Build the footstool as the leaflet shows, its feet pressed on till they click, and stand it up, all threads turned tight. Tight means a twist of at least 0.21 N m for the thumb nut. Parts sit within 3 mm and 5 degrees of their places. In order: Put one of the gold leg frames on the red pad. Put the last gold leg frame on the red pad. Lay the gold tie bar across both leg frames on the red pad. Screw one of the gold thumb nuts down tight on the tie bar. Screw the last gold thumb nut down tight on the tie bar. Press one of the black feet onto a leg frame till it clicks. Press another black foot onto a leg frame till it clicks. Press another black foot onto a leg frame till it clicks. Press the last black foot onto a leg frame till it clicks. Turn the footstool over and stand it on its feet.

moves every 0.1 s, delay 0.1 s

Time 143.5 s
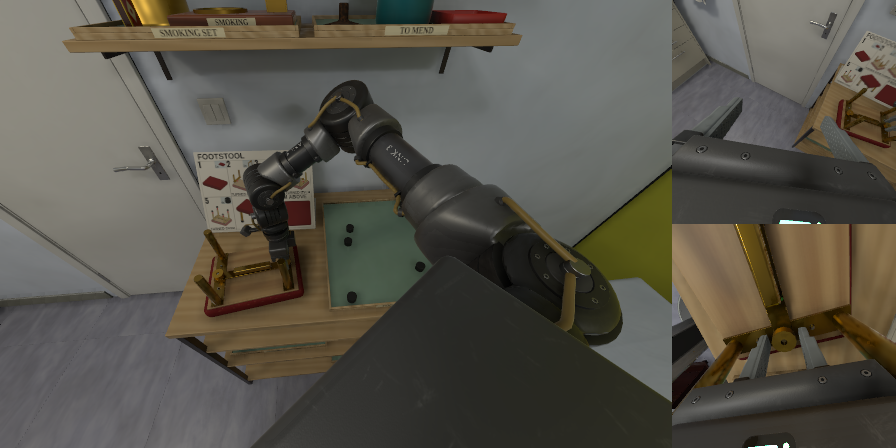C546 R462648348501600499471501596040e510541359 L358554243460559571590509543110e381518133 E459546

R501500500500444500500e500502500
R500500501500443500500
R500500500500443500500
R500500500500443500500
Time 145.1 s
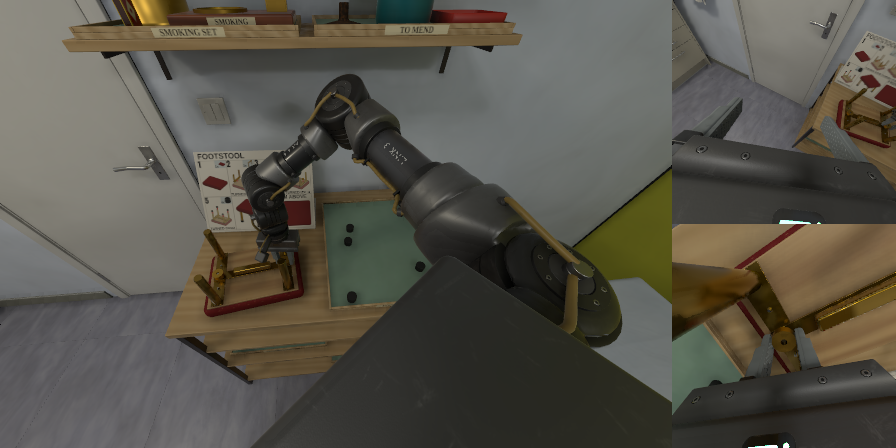C546 R462648348501600501401501510031e508540358 L358554243460559571590509543110e381518133 E459546

R500500500500558500500
R500500500500557500500
R500500500500557500500
R500500500500557500500
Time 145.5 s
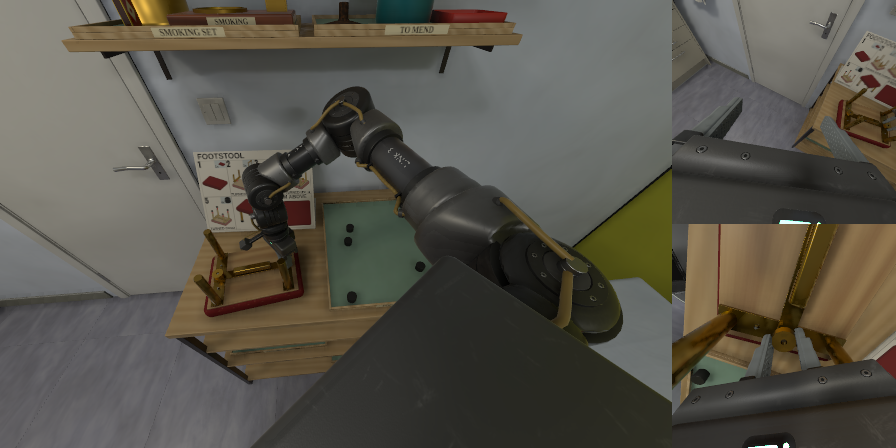C546 R462648348502600500438501578031e511545360 L358554243460559571590509543110e381518133 E459546

R500500500500557500500e506508504
R500500500500557500500
R500500500500557500500
R500500500500556500500
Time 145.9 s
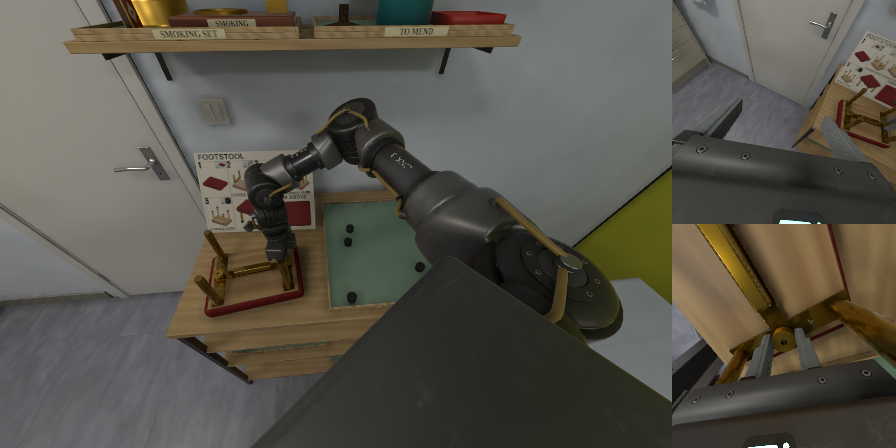C546 R462649348501600499514501599031e513550361 L358555243460559571590509543110e381518133 E459546

R500500500500557500500
R500500500500557500500
R500500500500557500500e503507501
R500500500500558500500e500503501
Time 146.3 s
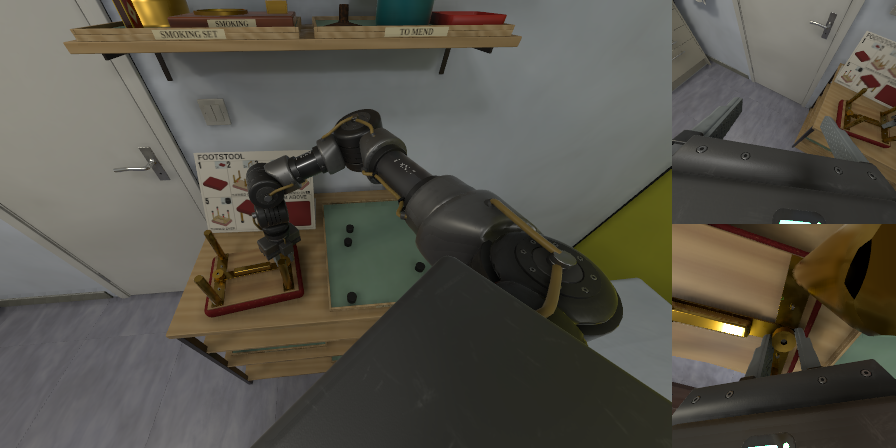C546 R462649348500600499580501560031e516555362 L358555243460559571590509543110e381518133 E459546

R500500500500558500500e499498501
R500500499500486500500e500500500 Le500499500
hold
hold
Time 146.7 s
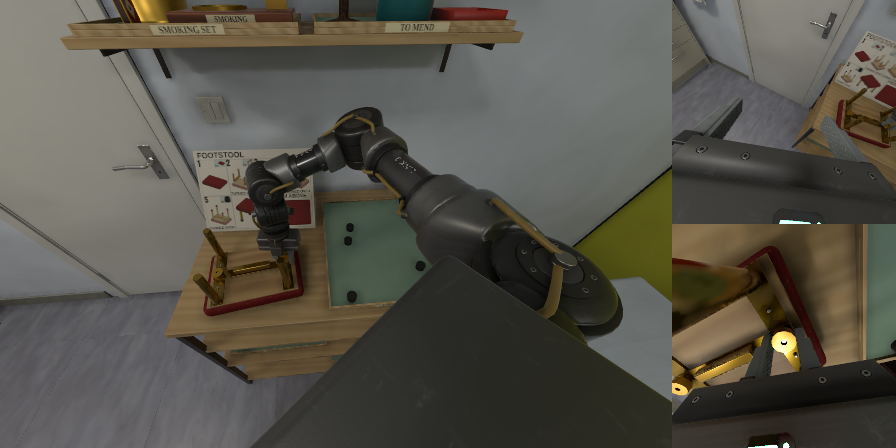C546 R462648348500600499599500510030e516554362 L358554243460559571590509543110e381518133 E459546

hold
hold
hold
hold
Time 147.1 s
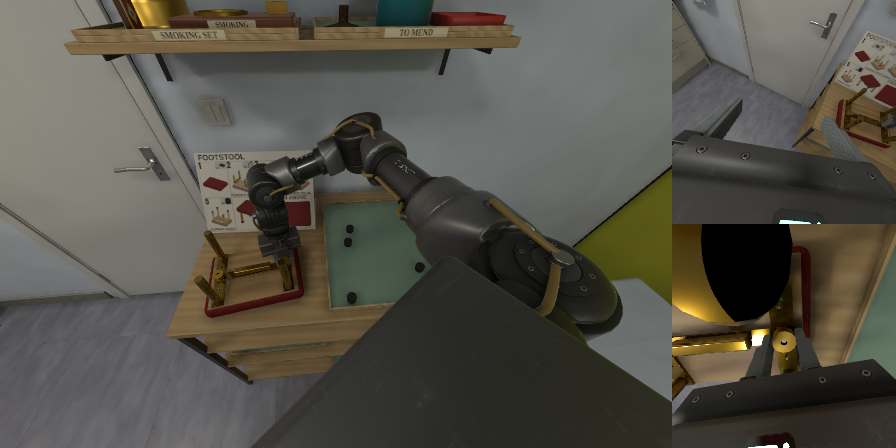C546 R462649348500600499593501536030e516556362 L358555243460559571590509543110e381518133 E459546

R501500499499502500500
R501500499499507500500
R500500499500511500500
R500500499500508500500
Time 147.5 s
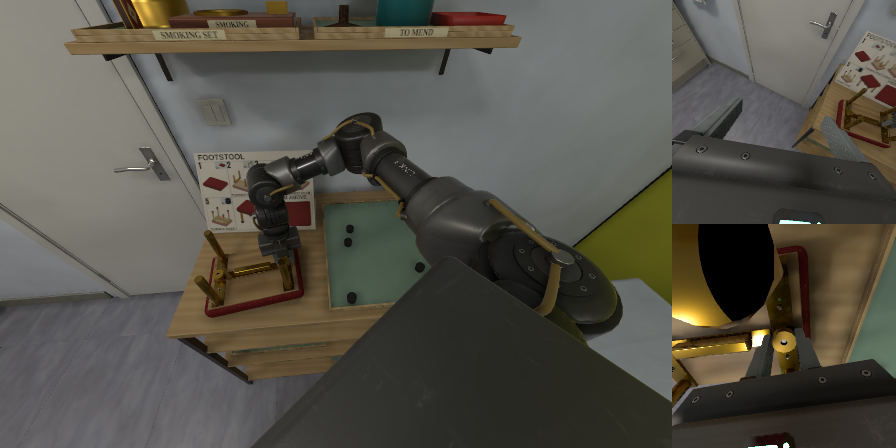C546 R462649348500600499595501531030e516556362 L358555243460559571590509543110e381518133 E459546

hold
hold
R500500499500508500500
R500500499499514500500
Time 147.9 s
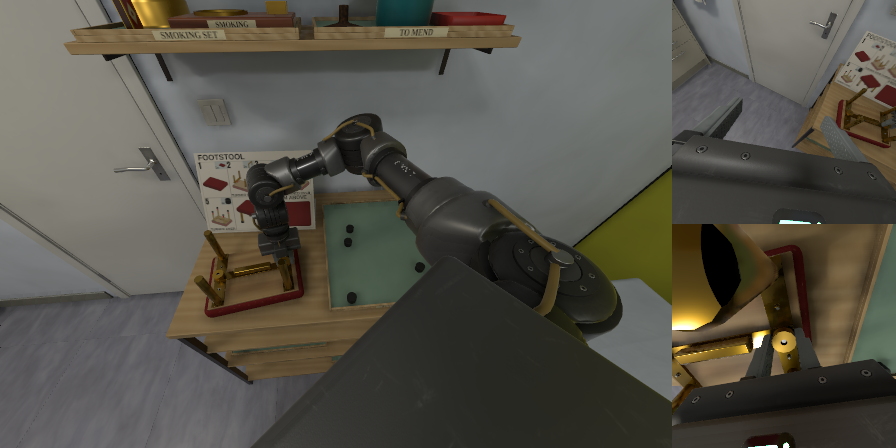C546 R462649348500600499597500526030e516556362 L358555243460559571590509543110e381518133 E459546

R500500499499516501500e501498501
R500500499500516501500e498491500
R500500499500511500500
hold
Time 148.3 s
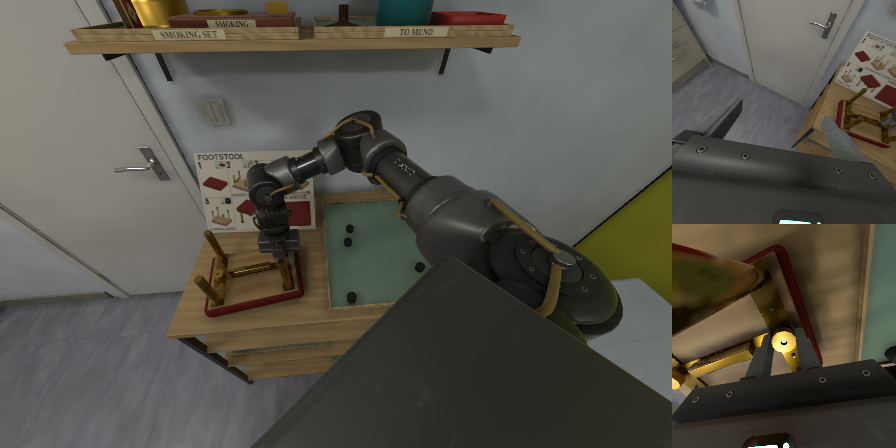C546 R462650348499600499600501506030e516556362 L358556243460559571590509543110e381519133 E459546

hold
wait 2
R500500500500501500511
hold
hold
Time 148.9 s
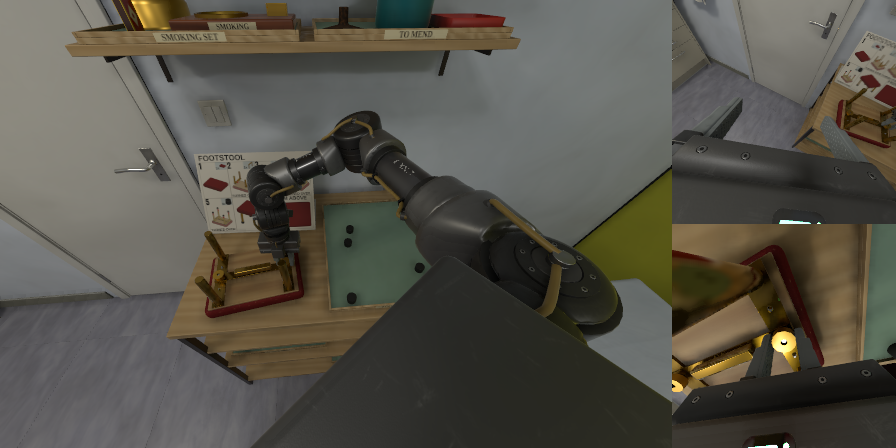C546 R462650348500600499600500504030e516555362 L358556243460559571590509543110e380519133 E459546

hold
R501495500500496500500
R501486500500489500500
R500474500500483501500
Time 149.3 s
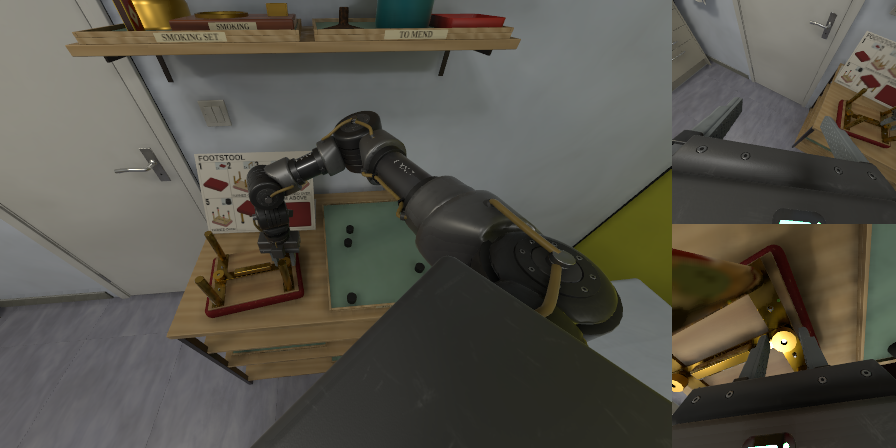C546 R462649348500600499600500505041e516555362 L358556243460559571590509543110e380519133 E459546

R500464500500481500500e504467501
R500460500500480500500e501461498
R500463500500480500500e502464497
R500474499499484500500
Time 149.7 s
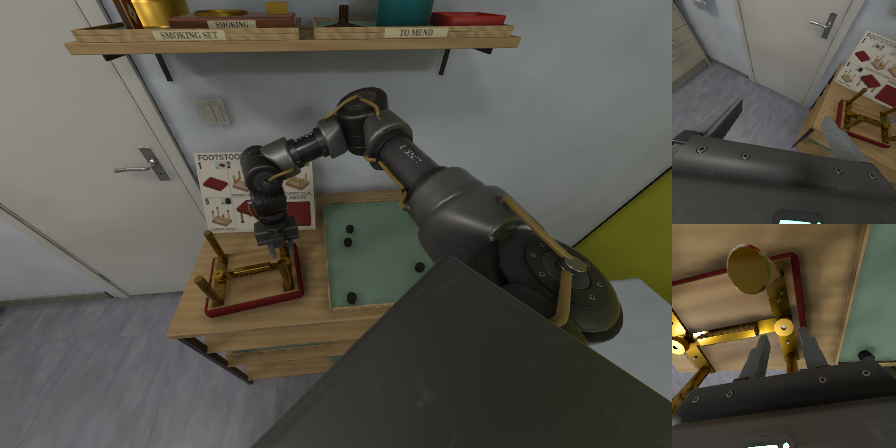C546 R462636348499600499595501531041e517543362 L358555243460559571590509543110e381518133 E459546

R501488500
L500499501
hold
hold
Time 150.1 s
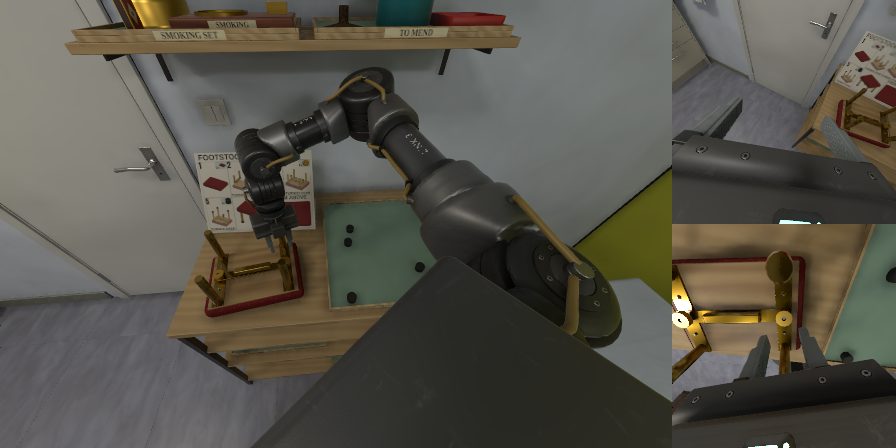C546 R462629348499600498590501544041e518537362 L358555243460559571590509543110e381518133 E459546

R504502501501500500500
R509503504502499501509
R518506509503499502500
R526509513504498502500
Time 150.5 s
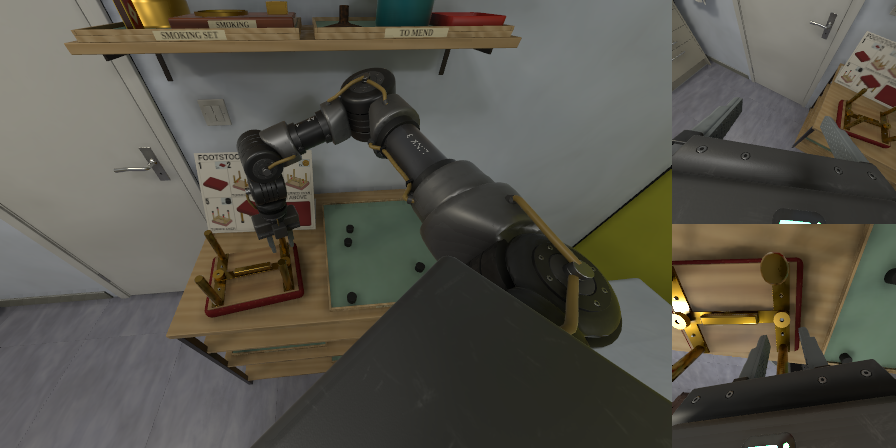C546 R464630349499600500590501544041e519537362 L358555243460559571590509543110e381518133 E459546

R537512518506498503500
R543514521507497503500
R546515522508497504500
R547516522508497504500e554510506
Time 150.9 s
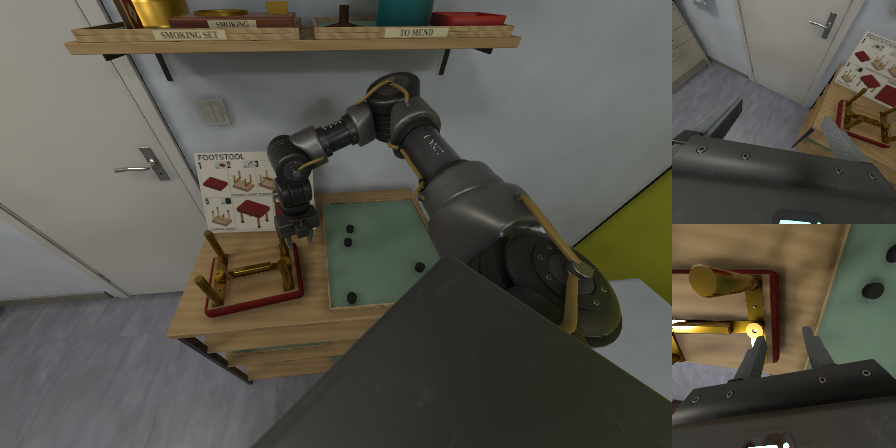C546 R477634355495600507588501547050e533540366 L358555243460559571590509543110e381518133 E459546

R547515523508497504500e554509502
R547515523508497504500e557511499
R546515522508497504500e560513495
R544514521508497504500
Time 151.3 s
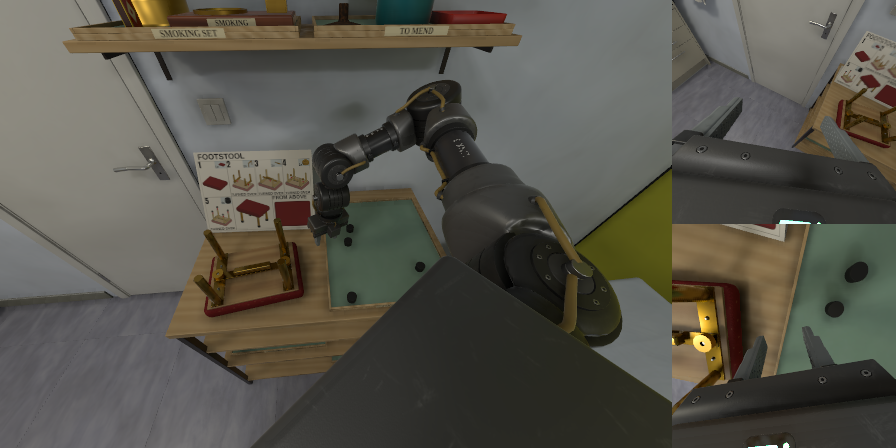C546 R496640365489598518586501551050e556544367 L358555243460559571590509543110e381518133 E459546

R539513518507497503500
R532510516505498503500
R522507511504498502500
R514504507
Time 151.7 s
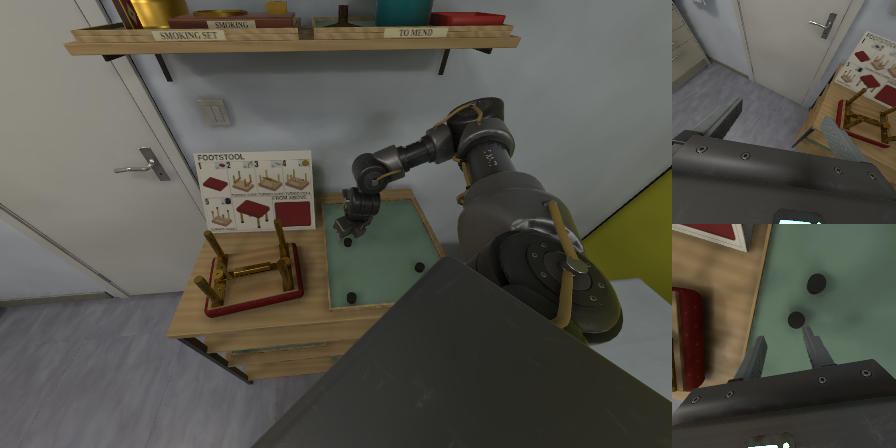C546 R512646373483595526584500554050e577550363 L358555243460559571590509543110e380518133 E459546

R505501503
hold
hold
R500500500
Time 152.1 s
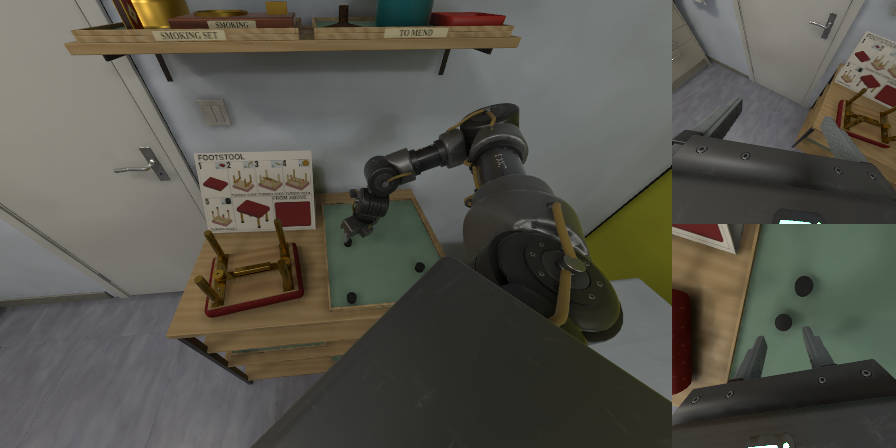C546 R516647374482594528583500555050e582551362 L358555243460559571590509543110e381518133 E459546

hold
R500503501
R499507502
R497514504500500501500
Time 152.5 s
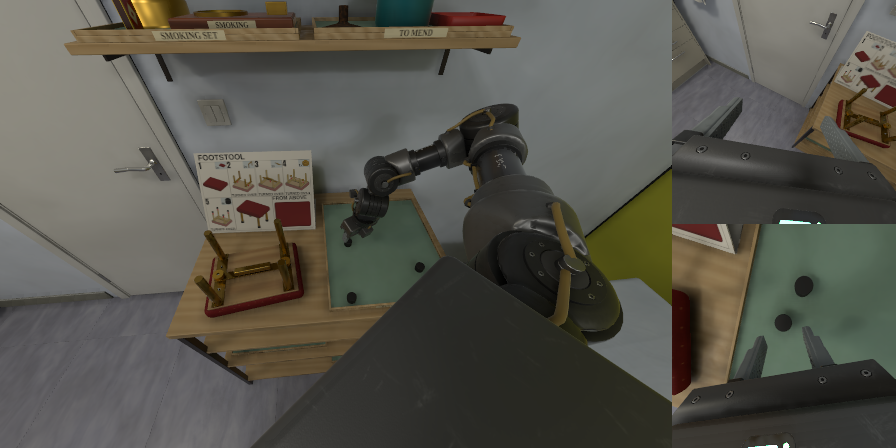C546 R516648375482594528583500555050e582551362 L358555243460559571590509543110e380518133 E459546

R496521506
R495525508
R495525508
R496520506e490508503
